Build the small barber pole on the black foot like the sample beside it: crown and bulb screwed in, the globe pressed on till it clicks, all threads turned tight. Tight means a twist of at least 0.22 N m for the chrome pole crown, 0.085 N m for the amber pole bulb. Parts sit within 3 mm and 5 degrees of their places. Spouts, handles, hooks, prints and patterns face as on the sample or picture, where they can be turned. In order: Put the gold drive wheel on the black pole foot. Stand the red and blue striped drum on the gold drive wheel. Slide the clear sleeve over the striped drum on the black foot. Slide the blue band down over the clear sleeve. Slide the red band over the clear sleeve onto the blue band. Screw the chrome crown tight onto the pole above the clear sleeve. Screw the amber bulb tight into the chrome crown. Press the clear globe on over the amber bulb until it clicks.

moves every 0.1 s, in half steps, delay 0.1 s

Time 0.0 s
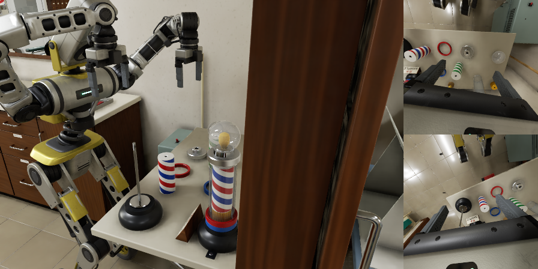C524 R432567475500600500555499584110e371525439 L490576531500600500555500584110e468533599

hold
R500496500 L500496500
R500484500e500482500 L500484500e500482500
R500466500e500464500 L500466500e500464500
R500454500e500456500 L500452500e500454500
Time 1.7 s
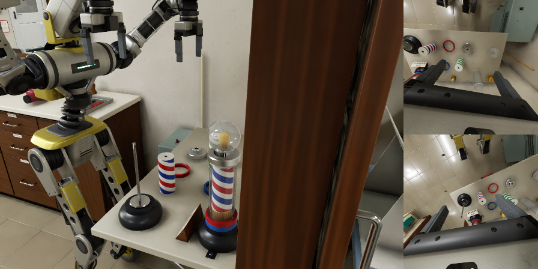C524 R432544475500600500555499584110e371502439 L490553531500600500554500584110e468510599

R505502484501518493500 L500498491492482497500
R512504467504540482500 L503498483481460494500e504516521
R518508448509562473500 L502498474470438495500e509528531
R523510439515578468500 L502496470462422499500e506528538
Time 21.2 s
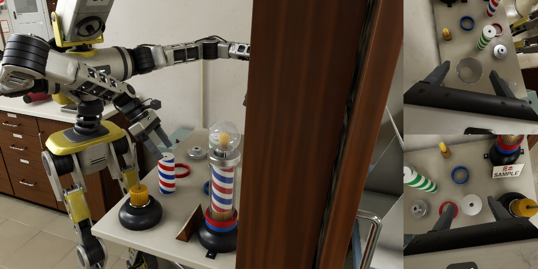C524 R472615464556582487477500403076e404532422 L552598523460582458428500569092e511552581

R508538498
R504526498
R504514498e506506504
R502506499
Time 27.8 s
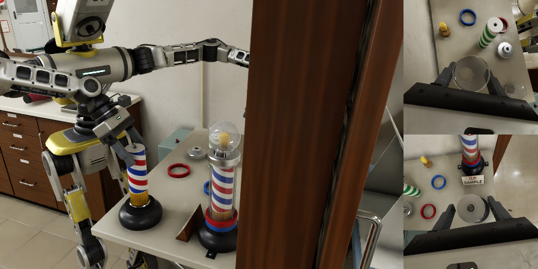C524 R458600431556582487477500403076e366531408 L550609521461582458427500568067e511554581

L500500500500500500495
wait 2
R484478504 L497474495
R467454506499498498500 L493448486
R454436499500488496500 L478430462
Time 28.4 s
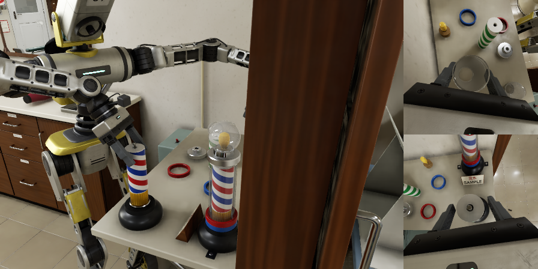C524 R457598431556582487477500403076e365530408 L550608521461582458427500568067e511554581

R451434487500478496500 L466428439
R456454471499470494500e403518505 L458430427e503474485
R464480460500466491500e411538503 L455434426e504472482
R464502451501464488500e420554503 L451436426e505474479
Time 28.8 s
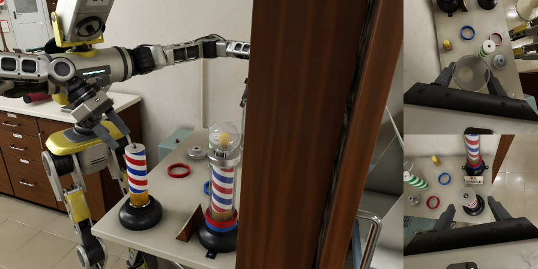C524 R447586428561579494491500400076e346530409 L544593509461582459427500568067e511550580

R461516446501464488500 L447438426e504474478
R457524443500464491500 L443442428e503470476
R457526443500464491500 L439446430
R465522453500468491500 L437448429
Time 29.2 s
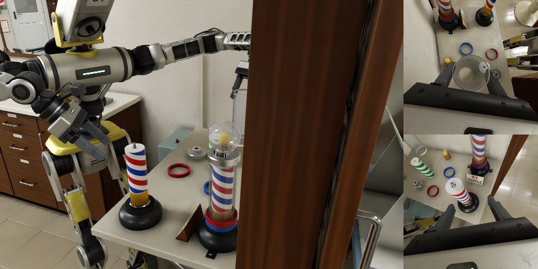C524 R439588417566574512517500401076e331543410 L532580494461582459427500568067e512544575

R473518464501476493500 L433450431
R484512477501484497500 L431452432
R491508487499492498500 L428456434
R495502496 L426460435e497462459
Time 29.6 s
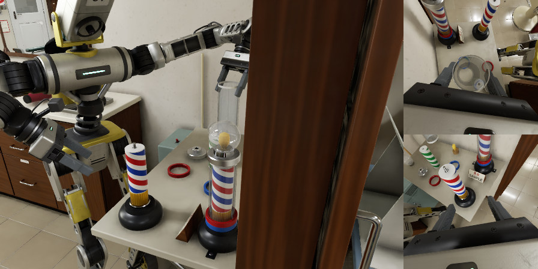C524 R433592408566571524534500406076e326549411 L518569478461582458427500568067e513537567

L422462436e493460456
R500500500 L421462437e491462453
L419466438e490464449
L418466436e486462446
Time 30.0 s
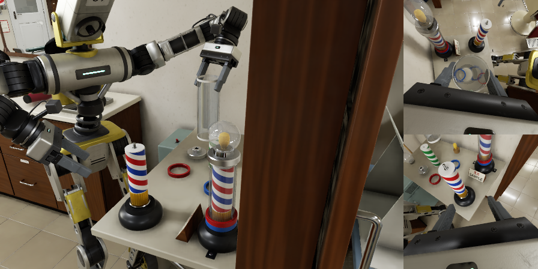C524 R432592408566571525536499407076e326550411 L501561464461582459427500568067e512529557

L417468439e482462444
L417468439e479462441
L417468439e475464439
L417468439e469464435
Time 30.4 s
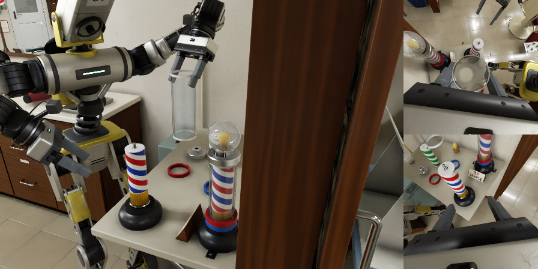C524 R432592408566571525535499406076e326550411 L483554451461582459427500568067e508521545

L419468438
L417468439
L420472440
L432482450
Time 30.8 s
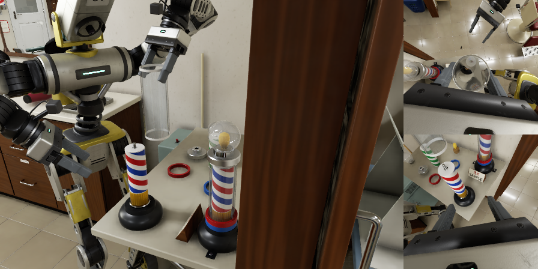C524 R432592408566571525535499406076e326549411 L466548438461582459427500568067e500514530

L450496463
L472506481
L489510492
L499508498
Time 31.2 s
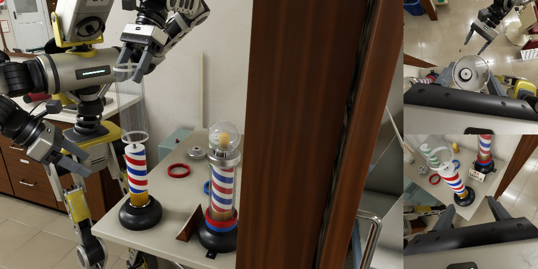C524 R432592408566571525535499407076e326549411 L454546429461582458427500568067e494512521

hold
hold
hold
L501524502e502500504
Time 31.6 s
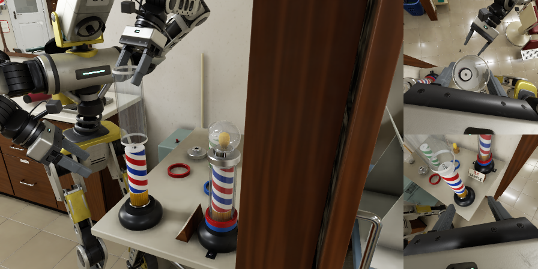C524 R432592408566571525535499407076e326549411 L454547429461582458427500568067e495512521

L501552502
L501580502
L500594500
L500602500
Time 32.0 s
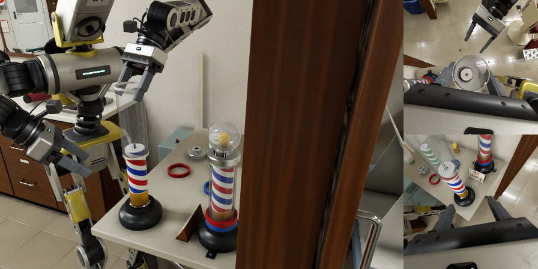C524 R432592408566571525535499406076e326550411 L454560429461582458427500568067e497514521

L500600500
L501600502e511526486
L501598502
L498582501
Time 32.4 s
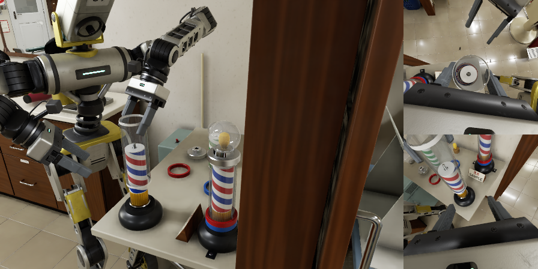C524 R432592408566571525535499406076e326550411 L454582429461582458427500568067e500521518

L500562500
L501538502
L500520500
hold
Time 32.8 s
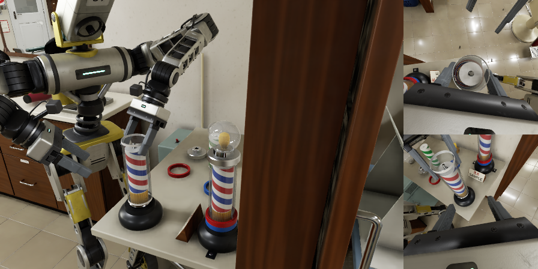C524 R432592408566571525535499406076e326550411 L454594429461582458427500568067e502526515

hold
hold
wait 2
L501500502
L499504503
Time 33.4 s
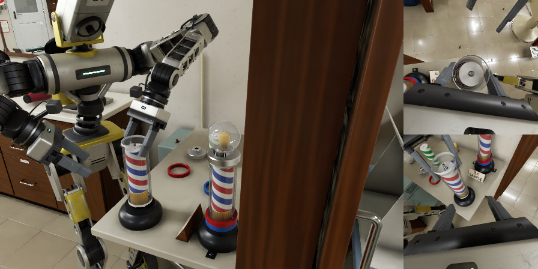C524 R432592408566571525535499407076e326550411 L454595429461582458427500568067e502526515

L499506503
L498508501
L500510500
L500508500
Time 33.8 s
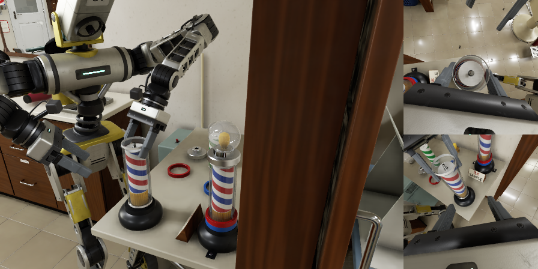C524 R432592408566571525535499407076e326550411 L454596429461582458427500568067e502527515

hold
L500502500499500498500
hold
hold
